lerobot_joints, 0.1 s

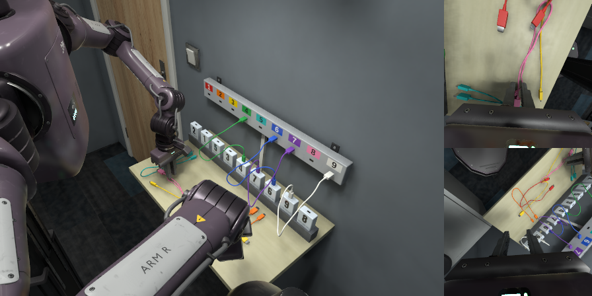R joints 89 79 -110 126 -44 -5 -38, 408 -199 214, 25 42 -87, 13 88 46, 36. L joints 46 57 -89 111 -61 -34 -102, 310 221 36, 0 0 -100, -83 -55 0, 12. Torso joints 947. Base. Camera 280 -587 796, 20 75 -63, 97 -26 0
{"right_j1.pos": 88.7, "right_j2.pos": 79.0, "right_j3.pos": -110.2, "right_j4.pos": 126.4, "right_j5.pos": -43.8, "right_j6.pos": -4.7, "right_j7.pos": -37.7, "right_grip.pos": 33, "left_j1.pos": 45.6, "left_j2.pos": 57.5, "left_j3.pos": -88.5, "left_j4.pos": 110.8, "left_j5.pos": -61.2, "left_j6.pos": -34.1, "left_j7.pos": -102.4, "left_grip.pos": 11, "t1.pos": 946.6, "forward.pos": 0.0, "left.pos": 0.0, "turn_left.pos": 0.0}

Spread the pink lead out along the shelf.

{"right_j1.pos": 88.7, "right_j2.pos": 79.0, "right_j3.pos": -110.2, "right_j4.pos": 126.4, "right_j5.pos": -43.8, "right_j6.pos": -4.7, "right_j7.pos": -37.7, "right_grip.pos": 33, "left_j1.pos": 44.4, "left_j2.pos": 56.9, "left_j3.pos": -89.2, "left_j4.pos": 108.7, "left_j5.pos": -58.3, "left_j6.pos": -34.3, "left_j7.pos": -104.9, "left_grip.pos": 11, "t1.pos": 946.7, "forward.pos": 0.0, "left.pos": 0.0, "turn_left.pos": 0.0}
